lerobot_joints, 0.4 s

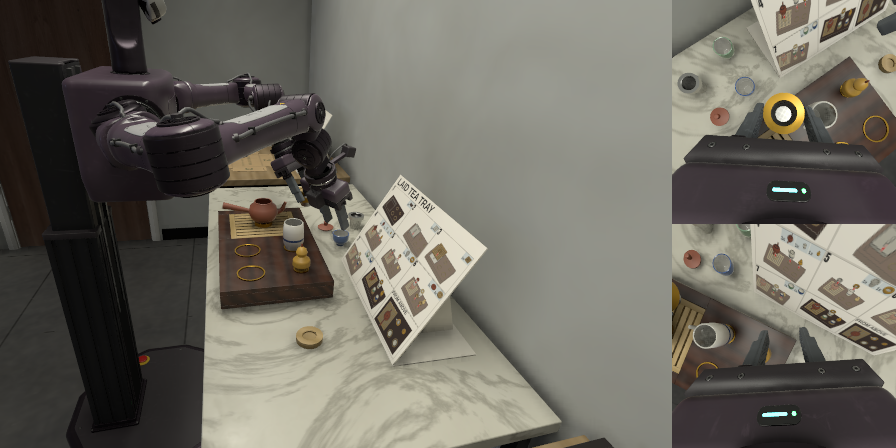R joints 109 68 -100 121 -70 0 -67, 492 -226 204, 37 21 -91, 51 -86 0, 44. L joints 92 32 -85 120 -72 -19 -46, 464 -14 190, 41 -34 -85, -64 -76 -1, 57. Torso joints 682. Base. Camera 238 -1038 596, 27 86 -43, 96 -27 7
{"right_j1.pos": 109.2, "right_j2.pos": 68.4, "right_j3.pos": -99.6, "right_j4.pos": 120.5, "right_j5.pos": -70.2, "right_j6.pos": 0.5, "right_j7.pos": -67.0, "right_grip.pos": 40, "left_j1.pos": 91.9, "left_j2.pos": 32.3, "left_j3.pos": -84.9, "left_j4.pos": 119.5, "left_j5.pos": -72.1, "left_j6.pos": -19.5, "left_j7.pos": -46.2, "left_grip.pos": 52, "t1.pos": 682.0, "forward.pos": 0.0, "left.pos": 0.0, "turn_left.pos": 0.0}

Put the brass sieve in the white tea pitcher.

{"right_j1.pos": 109.3, "right_j2.pos": 68.2, "right_j3.pos": -99.6, "right_j4.pos": 120.5, "right_j5.pos": -70.4, "right_j6.pos": 0.6, "right_j7.pos": -66.9, "right_grip.pos": 40, "left_j1.pos": 97.0, "left_j2.pos": 21.2, "left_j3.pos": -89.7, "left_j4.pos": 120.0, "left_j5.pos": -69.7, "left_j6.pos": -19.3, "left_j7.pos": -38.2, "left_grip.pos": 43, "t1.pos": 680.4, "forward.pos": 0.1, "left.pos": 0.1, "turn_left.pos": 0.0}
